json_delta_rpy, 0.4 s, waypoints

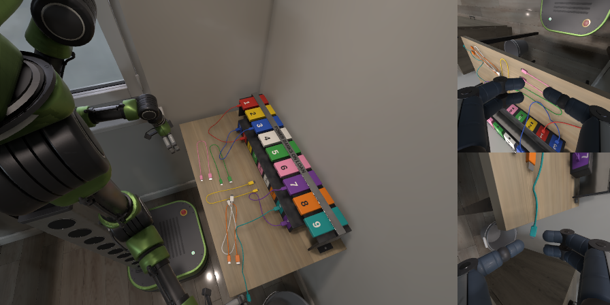R 300 -457 27, 78 13 -61, 62 -3 78, 25, tips 0 -22 130, 12 21 130, -12 20 131. L 229 157 117, 24 -52 -82, 0 84 -54, 25, tips 0 22 130, 12 -20 130, -12 -21 131. Base. Camera 254 -455 910, 20 54 -82, 94 -33 1

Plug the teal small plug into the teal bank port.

{"right": {"position": {"x": 44.2, "y": 8.8, "z": -31.6}, "rotation": {"roll": 4.3, "pitch": -2.4, "yaw": -2.3}, "thumb": {"thumb_x": 0.0, "thumb_y": -0.1, "thumb_z": -0.1}, "index": {"index_x": 0.0, "index_y": 0.1, "index_z": -0.1}, "middle": {"middle_x": 0.0, "middle_y": -0.1, "middle_z": 0.1}}, "left": {"position": {"x": -0.2, "y": 0.1, "z": 0.0}, "rotation": {"roll": -0.1, "pitch": 0.0, "yaw": 0.0}, "thumb": {"thumb_x": 0.0, "thumb_y": 0.1, "thumb_z": -0.1}, "index": {"index_x": 0.0, "index_y": -0.1, "index_z": -0.1}, "middle": {"middle_x": 0.0, "middle_y": -0.1, "middle_z": -0.1}}, "base": {"forward": 0.0, "left": -0.1, "turn_left": 0.0}}
